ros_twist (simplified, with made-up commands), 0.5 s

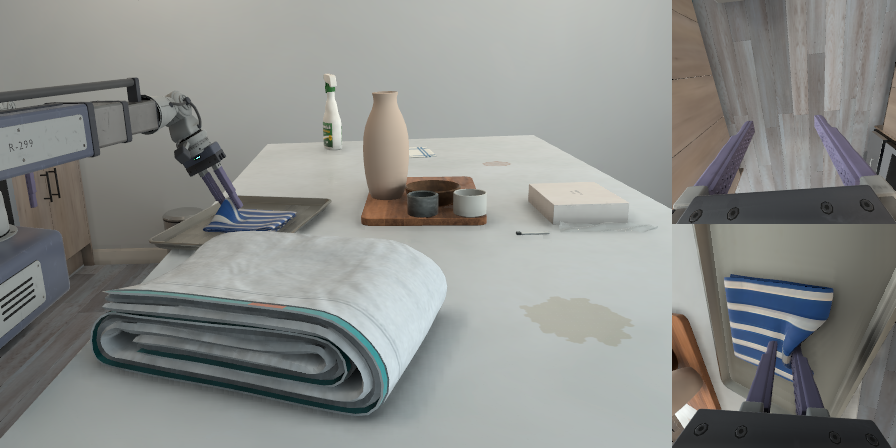R 602 -423 43, 3 -44 -90, 21 88 -43, 18. L 793 170 19, 0 0 -100, 0 100 0, 80. Camera -729 -712 377, 96 5 -28, 4 -100 -4

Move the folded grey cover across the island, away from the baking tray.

right_twist: {linear: {x: 0.000, y: 0.001, z: 0.001}, angular: {x: -0.02, y: 0.01, z: 0.00}}
right_gripper: {position: 0.044}
left_twist: {linear: {x: 0.000, y: 0.000, z: 0.000}, angular: {x: 0.00, y: 0.00, z: 0.00}}
left_gripper: {position: 0.080}
